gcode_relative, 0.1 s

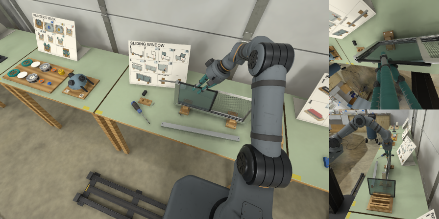R 644 231 208, 0 45 -89, 51 -77 -39, 24. Base. Camera 8 193 880, 54 20 -82, 34 -94 0

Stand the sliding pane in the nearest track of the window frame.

G91 G1 X0.1 Y-3.4 Z13.1 A0.0 B0.0 C0.0 S36.4
